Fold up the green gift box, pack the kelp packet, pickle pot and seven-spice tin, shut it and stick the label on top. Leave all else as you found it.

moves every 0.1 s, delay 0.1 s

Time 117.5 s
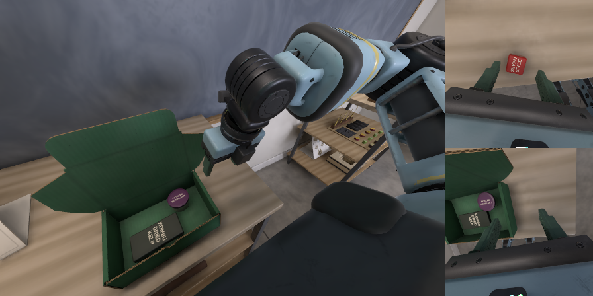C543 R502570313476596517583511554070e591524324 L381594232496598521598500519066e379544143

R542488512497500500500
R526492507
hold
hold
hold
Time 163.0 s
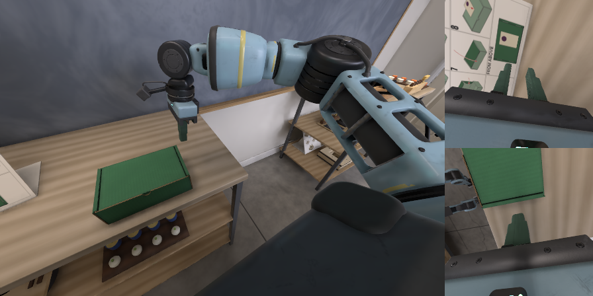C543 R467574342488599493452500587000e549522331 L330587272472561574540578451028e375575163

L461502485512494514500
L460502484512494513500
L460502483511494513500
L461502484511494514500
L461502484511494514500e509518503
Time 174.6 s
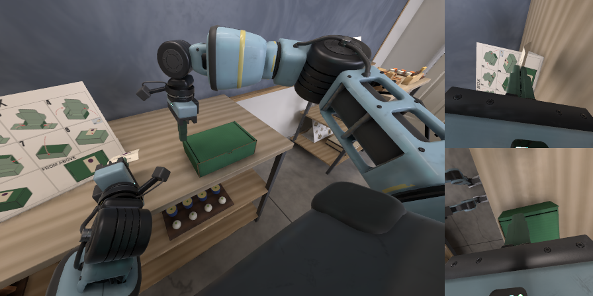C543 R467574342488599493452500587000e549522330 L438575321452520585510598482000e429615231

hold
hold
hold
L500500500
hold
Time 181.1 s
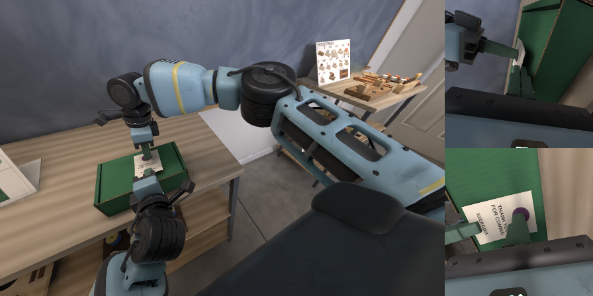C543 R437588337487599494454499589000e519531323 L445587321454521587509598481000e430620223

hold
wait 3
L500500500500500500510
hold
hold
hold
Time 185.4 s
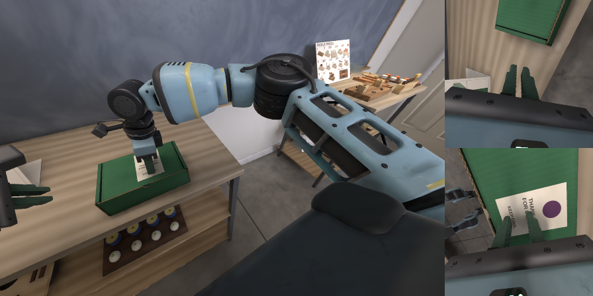C543 R442589326487599495454499589028e526529326 L404573294487584552546552428010e368558209

L499501501
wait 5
L499501502
hold
hold
hold
R502488500 L493495493500500500540
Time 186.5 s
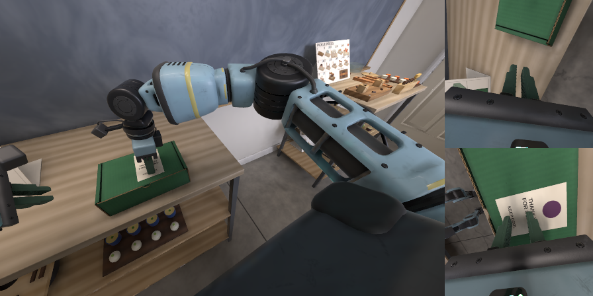C543 R442589326487599495454499589028e526529326 L404574294486584552546552428010e368558209

R507468500499500499540 L486489485500500500540
R520461501499500500540e521477502 L483485481500500500540
R535470501499500500535 L486486482500500500540
R544478503 L492492489500500500530
R547483504
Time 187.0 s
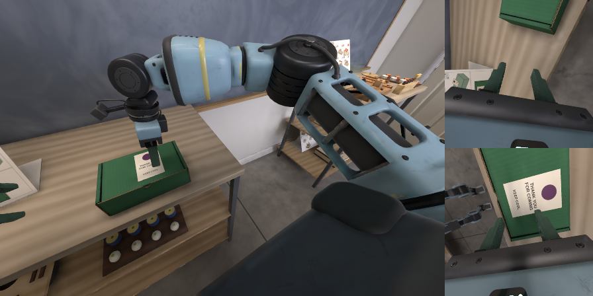C543 R454575326487599494454500589069e540520328 L397567286486584552546552428061e366555199

R547485503e546492505
R547486502e546492502 L500500501
R548486502e546495500
R545487503e541497498
R527492502 L500501500
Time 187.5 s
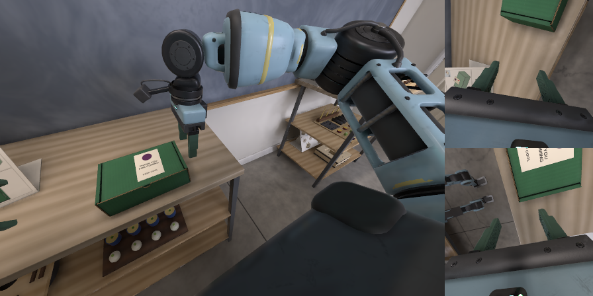C543 R479567327487599494454499589070e565517329 L397567286486584552546552428070e366555199

R509497501
hold
hold
R500501500
hold
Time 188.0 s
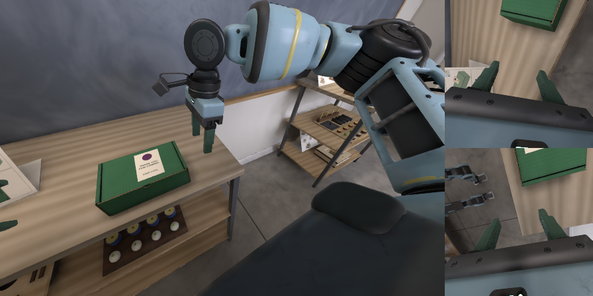C543 R484565328487599493454500589070e567517329 L397567286486584552546552428070e366555199

R501501500
L501500499
hold
hold
hold
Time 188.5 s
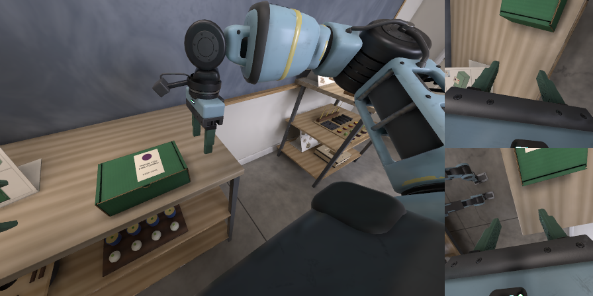C543 R484566328488599493454500589070e568517329 L397567286486584552546552428070e366555199

hold
hold
hold
hold
hold
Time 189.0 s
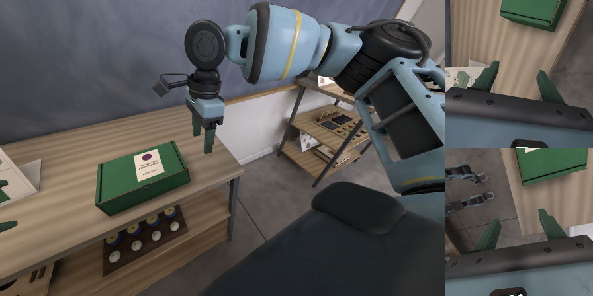C543 R484566328488599493454500589070e568517329 L397567286486584552546552428070e366555199

hold
hold
hold
hold
hold
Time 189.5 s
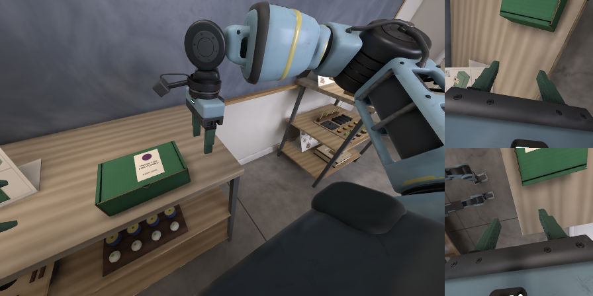C543 R484566328488599493454500589070e568517329 L397567286486584552546552428070e366555199

done
